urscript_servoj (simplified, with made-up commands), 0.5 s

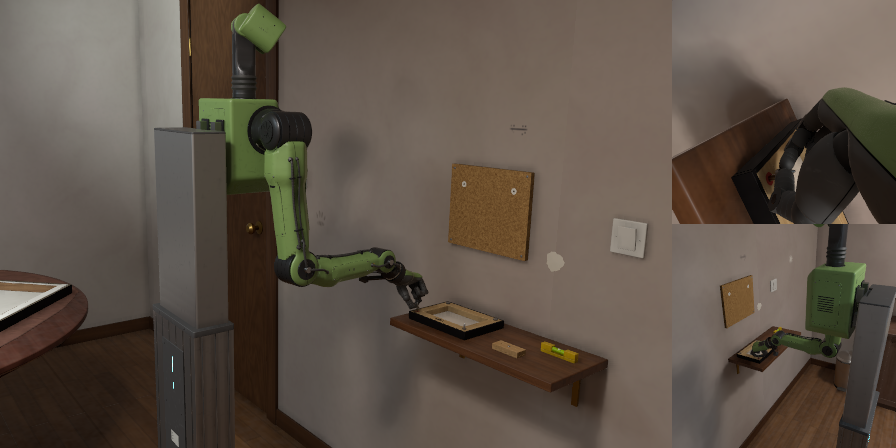R joints -2 3 93 -40 -29, 522 -203 916, 30 -34 -89, 91 39 15, 0, tips 18 37 106, 19 53 108, 7 44 68, -10 41 61. Torso joints 899. Base. Camera -790 -1494 1517, 60 78 -19, 79 -61 2
servoj([-0.0284, 0.0594, 1.6270, -0.6960, -0.4991])
rq_move(255)
set_thumb([0.018, 0.037, 0.106])
set_index([0.019, 0.053, 0.108])
set_middle([0.007, 0.044, 0.068])
set_ring([-0.010, 0.041, 0.061])
set_torso([0.899])
set_base([0.000, 0.000, 0.0000])

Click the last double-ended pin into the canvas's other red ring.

servoj([-0.0265, 0.0646, 1.6018, -0.6762, -0.4925])
set_thumb([0.018, 0.039, 0.106])
set_index([0.019, 0.050, 0.107])
set_middle([0.007, 0.043, 0.069])
set_ring([-0.010, 0.042, 0.061])
set_base([0.000, 0.000, -0.0001])
